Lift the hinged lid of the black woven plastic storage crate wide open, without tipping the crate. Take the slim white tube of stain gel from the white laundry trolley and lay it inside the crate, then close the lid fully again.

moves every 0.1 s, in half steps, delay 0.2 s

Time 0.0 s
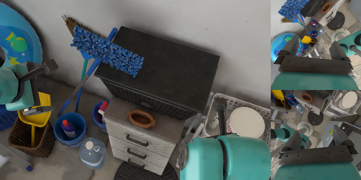C561 R551664297494590543598497520094 L449648327530585542525536410094

hold
R502504504502498499500 L500508504503502503500
R502512510504496498497 L500520511508506508497
R506528519507492495500 L500542522514510514500
R510542528512486493494 L499566533522516521500
R512556538516482491500 L497588545528524532500
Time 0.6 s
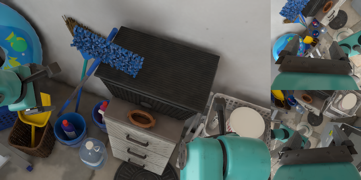C561 R552667300494589546597495524091 L449653329527584546519542411091

R514566544520480490496 L496604554533528538495
R515574548523478486500 L496614558536532541500
R514574544523478486497 L494614559539534542497
R510576546523478486500 L492612560537536543500
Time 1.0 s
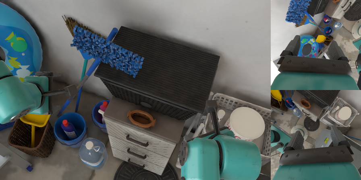C561 R555681309493582557592483536083 L448675340517577562488564424086

R511576547523478486496 L491612558536536546497
R508576546522480485500 L487610557535536544500
R506574545521482483497 L486606555535538544500
R502576547521482483500 L484604556532540545500
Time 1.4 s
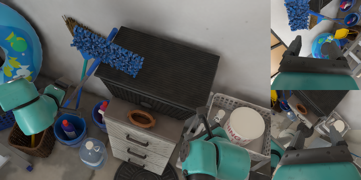C561 R557697319491573568582467546076 L447699353513562577449571451080

R502576547518484482496 L484600556530542546495
R499574546518486480500 L482594557527542545500
R499572544518490480500 L484586554523542545500
R495570545515492479496 L484582554520542544497
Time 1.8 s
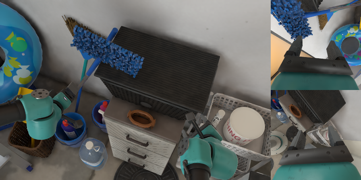C561 R557712328491565575572452550069 L443719364519550585421558484075

R493568546512492476500 L482582557518544544500
R491566547511494474497 L482580561516544543497
R489560548510498472500 L485574563515542541500
R488554544506500474496 L486568560516540539497
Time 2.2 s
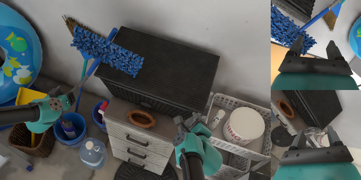C561 R556728339498557582557433548062 L439739378533545583406525524069

R489544535502500478500 L491554551512534530500
R489534531501502480500 L495544545512528523500
R490528528499502483500 L498536542510526520500
R489530531499502481500 L499540544510528520500
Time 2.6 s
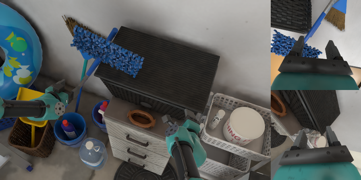C561 R554738347508554584544423545058 L437751389544546577413500549066

R484536541496504474500 L501552556514534523500
R479542550493506468497 L506560567515540526497
R480540545492506471500 L510556565514538524500
R484530535492506475500 L511546558513534521500
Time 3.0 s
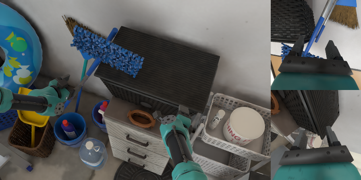C561 R551746356521554582530417547055 L438762401555548569430481569064

R488520524493504483500 L512538551511528515500
R493512514494502492500 L510528541509520511500
L507518527508514508500
R499500503499500498500 L503510518504508505500
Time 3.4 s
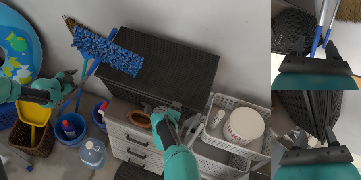C561 R548751361531555578521416551055 L440771412562550560449467580063

L501504508
L501502502
hold
hold
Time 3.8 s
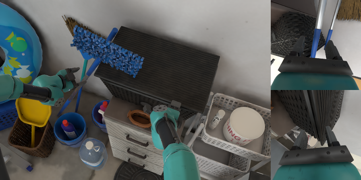C561 R548751362531555578520416551055 L441772414563550559453465581063

R501500502 L504502505
R502500506 L508506510
R505502511 L514510518
R506502515 L521514524
R508504520 L527518530
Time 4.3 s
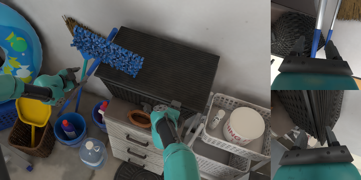C561 R548751362531555578520416551055 L442773416563550559453465581063

R509502522 L531520533500500500492
R508504520 L529520533
R507502517 L525520529502500499486
R505502511 L522518521
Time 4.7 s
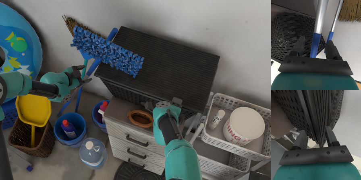C561 R550752367531555578520416551055 L448777422563550559453465581056

R503500507 L518512517500500500500
L511508511
L507506506
hold
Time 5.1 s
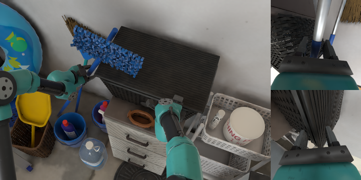C561 R551752369531555578520416551055 L452780426563550559453464581046

hold
L500498500500500500460
L500500500500500500460
L500500500500500500460
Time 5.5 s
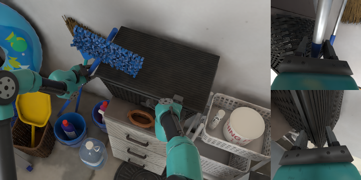C561 R551752369531555578520416551055 L453781427563550559453465581046

L500500500500500500467
hold
hold
hold
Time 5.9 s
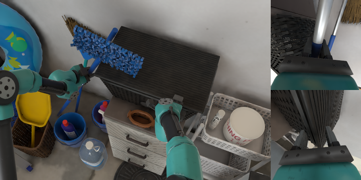C561 R551752369531555578520416551055 L453781427563550559453465581023

L496498502
L492496501
L486494502499500498500
L478492500
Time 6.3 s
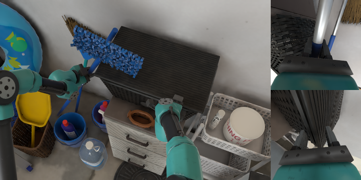C561 R551752369531555578520416551055 L453781427564550559453465581023

L469490498500500496500
L458486493502500495500
L452484488501502493500
L443484482501502493500
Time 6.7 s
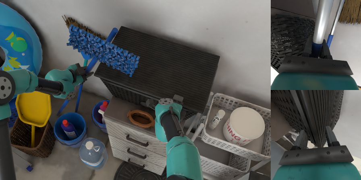C561 R551752369531555578520416551055 L449780427564549559452465581023

L439484478501502493500
L438486476501502493500
L445488477501502493500
L455492480500502496500
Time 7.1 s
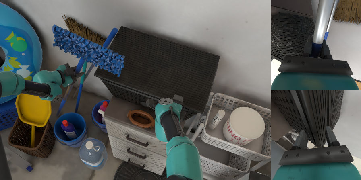C561 R551752369531555578520416551055 L437776424567545559452467581023

L466496486500502496500
L478500489
L490502496
hold
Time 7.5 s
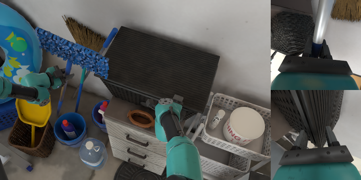C561 R551752369531555578520416551055 L427773419570541558452468581023

hold
hold
R501500502
R502500504
R502500506
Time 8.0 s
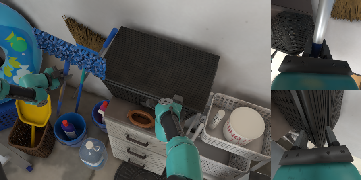C561 R551752369531555578520416551055 L426772419570541558452468581023

R502500506
R502500506
R500500506
R500500506
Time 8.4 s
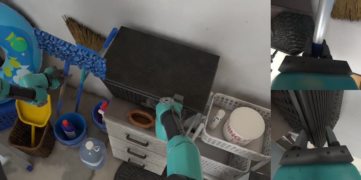C561 R551752370531555578520416551055 L426772419570541558452468581023

R502500504
R502500504
R502500506
R502500506
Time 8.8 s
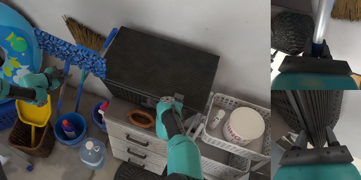C561 R552752371531555578520416551055 L426772419570541558452468581023

R502500504
R502500506
R500500500 L500500500500500500500
hold
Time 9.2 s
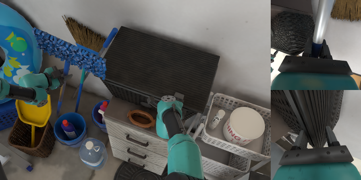C561 R552752372531555578520416551056 L426772419570541558452468581023

hold
hold
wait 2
R500494500
R501486502
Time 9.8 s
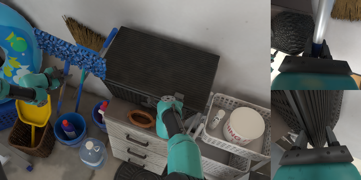C561 R552752372531555578520416551055 L426772419570541558452468581023

R501482502
R501482502502500499500
R503482501506502498500
R502480499511500495500
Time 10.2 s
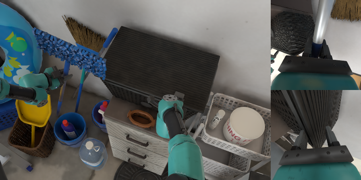C561 R552749372531555578520416551055 L426772419570541558452468581023

R500476500517500493500
R500472500520500492500
R500468500525500492500
R501470502525500492500
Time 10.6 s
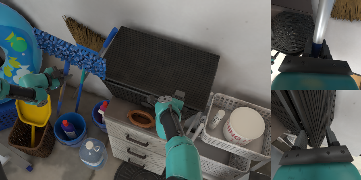C561 R552745372533546582517411543056 L426772419570541558452468581023

R500474506526502489500
R502474510526502489500
R503474512524500490500
R505474513522500491500
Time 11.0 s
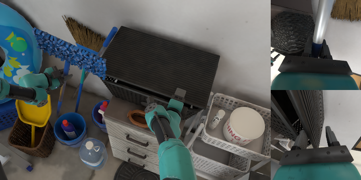C561 R552739372536528589510404526055 L426772419570541558452468581023

R505476511517500493500
R505478511513500495500
R503486507
hold
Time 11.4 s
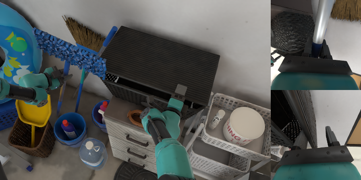C561 R553733375537513592505401512055 L426772419570541558452468581023

hold
hold
R501496502503500501500
R501490502504502500500
R502482504504502498500
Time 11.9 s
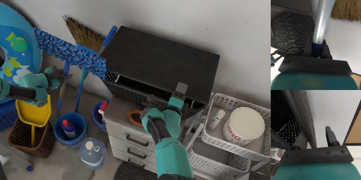C561 R553732375537511592504401510055 L426772419570541558452468581023

R501472508504500498500
R504464509504500498500
R505460511506502498500
R505460511506502498500
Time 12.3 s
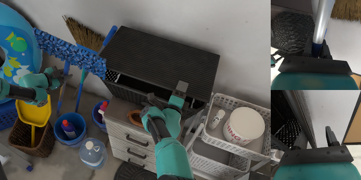C561 R554729376537509592503400508055 L426772419570541558452468581023

R505460513506500498500
R505460513
R505462513504500500500
R506460515506500498500
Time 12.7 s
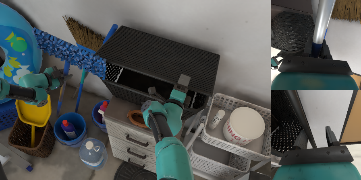C561 R555719379538505592502400504055 L426772419570541558452468581023

R507460517506500498500
R507464517506500498500
R507462517506500498500
R508464518506500498500
